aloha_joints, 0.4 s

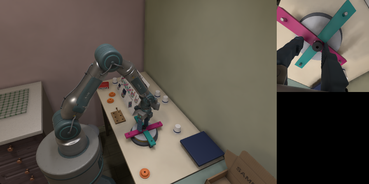R joints -18 34 118 0 28 69, 482 149 93, 0 0 -100, 78 62 0, 56. Torso joints 212. Base. Camera 296 -671 1022, 13 78 -61, 99 -16 0
[-0.317, 0.591, 2.056, 0.004, 0.488, 1.211, 0.62, 0.212, 0.000, 0.000, 0.000]

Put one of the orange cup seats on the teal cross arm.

[-0.373, 0.492, 2.093, 0.008, 0.541, 1.202, 0.62, 0.212, 0.000, 0.000, 0.000]
